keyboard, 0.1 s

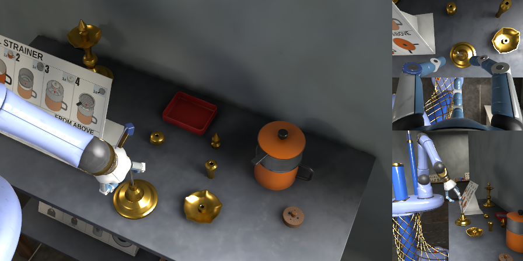R -188 1100 719, 10 89 44, 51 33 -79, 54, tips 0 -35 146, 30 17 147, -31 18 146. Base. Camera 1296, 0 79 61, 100 1 0

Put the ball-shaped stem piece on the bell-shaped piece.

> a2 r14 w7 q1 z4
